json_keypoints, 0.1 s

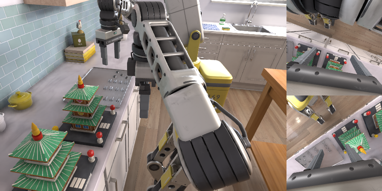R 338 -36 1225, 1 0 -100, 46 89 0, 70. L 199 259 1233, 0 0 -100, 0 100 0, 110. Base. Camera 206 669 1516, -1 -84 -55, -100 -2 4
{"right": {"points": [337.2, -35.9, 1345.2, 317.3, -75.7, 1225.0, 358.8, 4.0, 1225.4]}, "left": {"points": [199.1, 259.2, 1352.8, 199.3, 323.9, 1232.7, 199.5, 193.9, 1233.0]}, "base": [0.0, 0.0, 0.000]}

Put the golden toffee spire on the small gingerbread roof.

{"right": {"points": [327.6, -42.7, 1345.2, 306.9, -82.8, 1225.3, 348.4, -3.1, 1225.1]}, "left": {"points": [199.4, 259.3, 1352.7, 199.6, 324.1, 1232.6, 199.8, 194.1, 1232.8]}, "base": [0.1, 0.0, 0.000]}
